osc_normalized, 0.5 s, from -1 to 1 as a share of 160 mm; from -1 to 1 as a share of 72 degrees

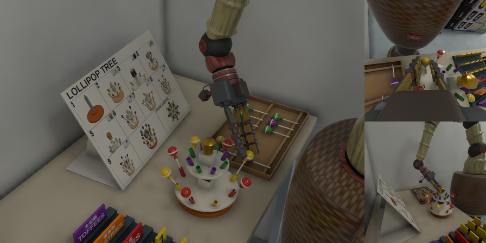R 342 16 129, -62 32 -72, 5 93 37, 25. Base. Camera -51 712 788, 53 -61 -59, -76 -65 0

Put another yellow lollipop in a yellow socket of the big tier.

[0.020, 0.026, -0.076, 0.000, 0.000, 0.000, 0.69, 0.000, 0.000, 0.000]
